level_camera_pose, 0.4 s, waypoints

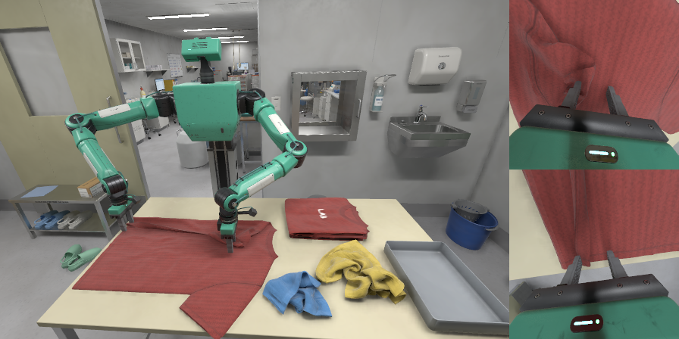R -607 653 861, 0 100 1, -7 1 -100, 49. L -114 647 707, 0 100 0, -8 0 -100, 50. Base. Camera 679, -2 42 91, 100 4 0
R348663465500600501493501400049 L472662427500600500492500400050 B500500500

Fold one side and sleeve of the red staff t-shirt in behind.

R348663464500600501493501400050 L472662425500600500493500400050
